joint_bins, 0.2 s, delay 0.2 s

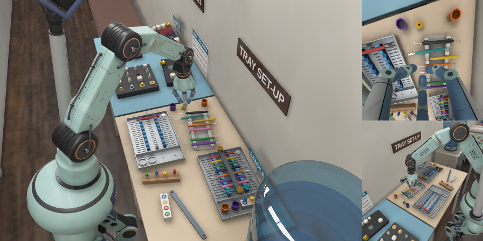R joints -37 26 97 -8 49 79, 409 312 130, 4 1 -100, 80 -61 3, 19, tips 0 -23 146, 13 8 147, -13 8 146. Torso joints 272. Base. Camera 212 -934 1168, 10 73 -67, 99 -16 -2

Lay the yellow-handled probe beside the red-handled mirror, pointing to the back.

131 133 124 126 127 156 34 128 128 128 128 128 128 128 128 128 128 128 128 128
